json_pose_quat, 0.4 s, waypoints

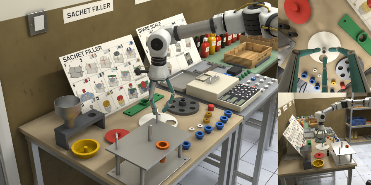R 528 -563 64, 0 1 -100, -34 -94 -1, 33, tips 0 -23 199, 20 12 199, -20 12 199. Base. Camera 371 715 776, 16 -88 -44, -98 -18 -1
{"arm": {"position": [0.528, -0.563, 0.064], "rotation": [0.003, -0.985, 0.171, 0.000], "gripper": 0.033, "thumb": [0.000, -0.023, 0.199], "index": [0.020, 0.012, 0.199], "middle": [-0.020, 0.012, 0.199]}, "base": [0.000, 0.000, 0.000]}

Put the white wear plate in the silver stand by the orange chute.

{"arm": {"position": [0.523, -0.561, 0.046], "gripper": 0.029, "thumb": [0.000, -0.020, 0.199], "index": [0.018, 0.010, 0.199], "middle": [-0.018, 0.010, 0.199]}}
